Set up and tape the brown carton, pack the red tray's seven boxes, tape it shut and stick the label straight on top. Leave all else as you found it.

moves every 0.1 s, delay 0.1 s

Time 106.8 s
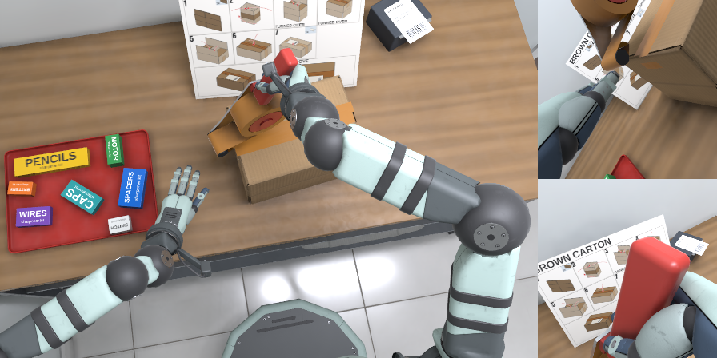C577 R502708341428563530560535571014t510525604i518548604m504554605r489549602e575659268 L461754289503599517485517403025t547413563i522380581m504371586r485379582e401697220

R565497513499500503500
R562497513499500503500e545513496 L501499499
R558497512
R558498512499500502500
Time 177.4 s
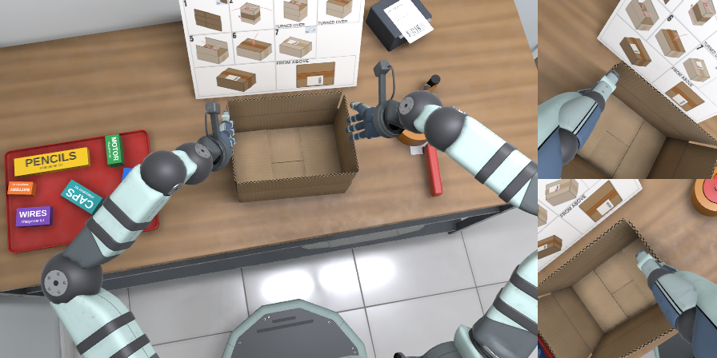C577 R534733330409541499539588528024t546587562i522620582m504627588r485621582e607670267 L494734326587536534548422460022t547412562i522383585m504373589r486381585e424704252

L497499496i500497496
hold
R500499499m500502497
hold
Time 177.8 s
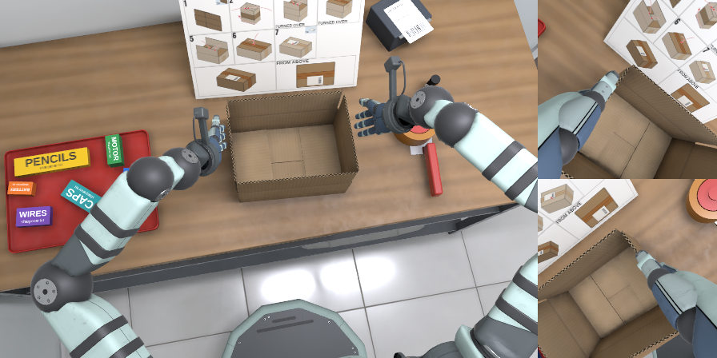C577 R536733331409541498539588528024t546587562i522620582m504627588r485621582e609670267 L492734324587536534548422459022t547412562i522383585m504373588r486381585e421705249

hold
L500499500
hold
hold
R501498499 L498498499500501501500
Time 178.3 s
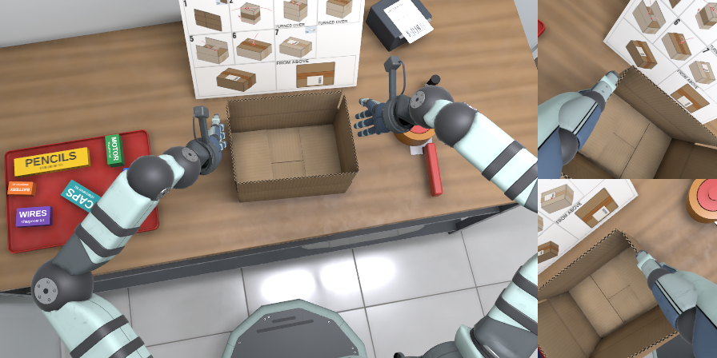C577 R536733331409541498539588528024t546587562i522620582m504627588r485621582e608670266 L492734325587536534548422459022t547412562i522382585m504373588r486381585e421705249

R505490498502500500500 L490491498499504508500
R509481498505501501500 L482483497498506516500e509466502
R512476498506501501500 L479478497498508520500e513454500
R514479497506501501500 L478480494499508520500e512455496
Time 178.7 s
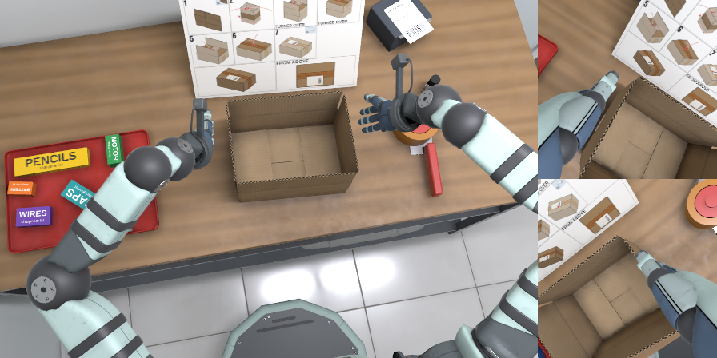C577 R538728331408540501538587531024t546587562i522620582m504627588r485621582e611669264 L486730324582550527557430457022t547412562i522382585m504373588r486381585e422698250

R520494493505501500500 L470494481499508519500e498464484
R526511487504501500500 L460510466499507518500e484472472
R528519484504500500500 L455518458498507517500e479476465
R529520483505500500500 L456519455498507517500e482477464
